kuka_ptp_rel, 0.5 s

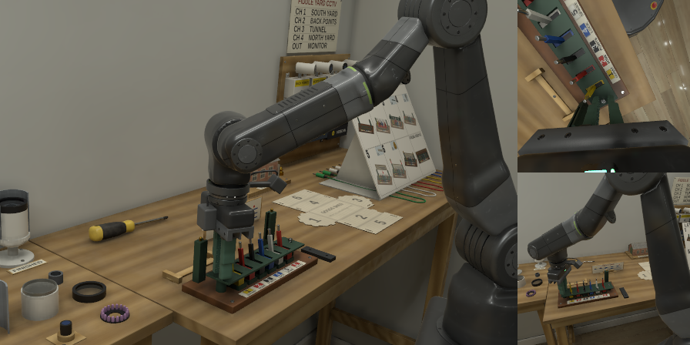R joints -39 33 85 0 62 168, 482 257 55, 0 0 -100, -78 63 0, 15. Torso joints 376. Base. Camera 104 1080 486, 36 -89 -28, -92 -39 8

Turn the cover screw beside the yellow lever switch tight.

PTP_REL {A1 0.11, A2 0.00, A3 0.06, A4 0.22, A5 -0.16, A6 -53.29}
